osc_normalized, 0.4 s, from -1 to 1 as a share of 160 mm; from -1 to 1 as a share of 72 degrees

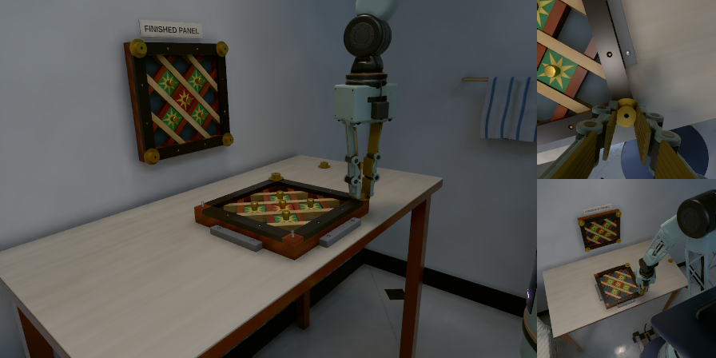R 499 84 69, 0 0 -100, -40 -92 0, 25. Base. Camera 92 876 359, 64 -71 -29, -75 -66 -3

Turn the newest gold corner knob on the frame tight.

[0.000, 0.000, 0.000, 0.000, 0.000, -0.296, 1.00, 0.000, 0.000, 0.000]
